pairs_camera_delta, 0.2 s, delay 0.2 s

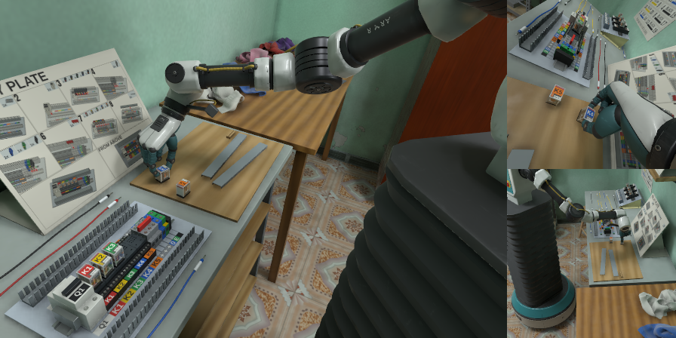R -234 1 817, -11 81 57, -60 40 -69, 13, tips 15 25 124, 16 63 126, 7 44 70, -10 40 62, -21 40 56. Base. Camera 1322, 11 -81 -57

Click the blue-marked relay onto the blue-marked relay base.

position x=+1 y=-5 z=-13 rotation rx=+0.0 ry=+2.4 rz=+1.6 grip=-13 thumb thumb_x=+2 thumb_y=+16 thumb_z=-4 index index_x=+2 index_y=-16 index_z=-5 middle middle_x=+0 middle_y=+0 middle_z=-4 ring ring_x=+0 ring_y=+1 ring_z=-4 little little_x=+0 little_y=+0 little_z=-2 | base forward=+0 left=+0 turn_left=+0.0
